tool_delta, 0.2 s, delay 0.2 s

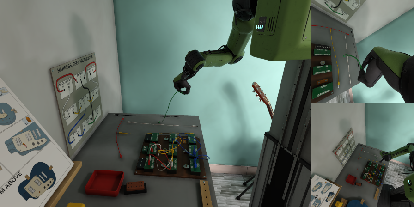R 139 344 960, 25 95 20, -63 0 78, 0, tips 18 35 106, 19 54 108, 7 45 62, -10 43 55. Base. Camera 1412, -1 38 92, 100 2 0

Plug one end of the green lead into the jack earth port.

R525467509511506492501t502510495i502490494m500500501r500500500 B500500500
